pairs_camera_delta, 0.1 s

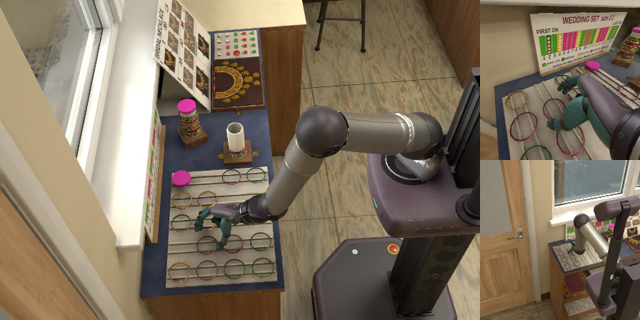R -85 214 1431, -40 80 45, -68 -59 43, 69, tips 15 5 125, 24 88 125, 6 89 125, -10 40 66, -22 39 59. Base. Camera 1297, -6 -62 -78

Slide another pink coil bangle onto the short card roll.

position x=-6 y=+9 z=+3 grip=-1 thumb thumb_x=+0 thumb_y=+0 thumb_z=+0 index index_x=+0 index_y=+0 index_z=+0 middle middle_x=+0 middle_y=+0 middle_z=+0 ring ring_x=+0 ring_y=+0 ring_z=+0 little little_x=+0 little_y=+0 little_z=+0
